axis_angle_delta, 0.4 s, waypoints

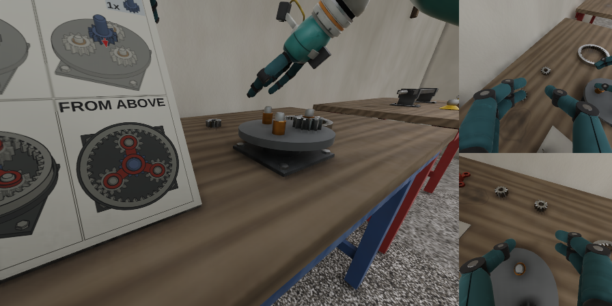R 578 -175 129, 63 40 -66, 63 -76 14, 63, tips 0 -41 145, 12 39 146, -12 40 146. L 603 68 260, 68 -36 -63, -54 -83 -11, 29, tips 0 24 145, 12 -23 146, -12 -23 147. Base. Camera 192 -18 138, 90 -18 -39, -20 -98 0

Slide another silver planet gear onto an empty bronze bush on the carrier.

right position: 8.3 4.6 -2.3; rotation: 0.09 -0.11 0.99 7.4; gripper: 6.4; thumb: 0.0 0.0 0.0; index: 0.0 0.0 0.0; middle: 0.0 0.0 0.0
left position: -0.4 8.9 -2.0; rotation: -0.46 0.34 0.82 7.3; gripper: 2.9; thumb: 0.0 0.0 0.0; index: 0.0 0.1 0.0; middle: 0.0 0.0 0.0
base: 0.0 0.0 0.0
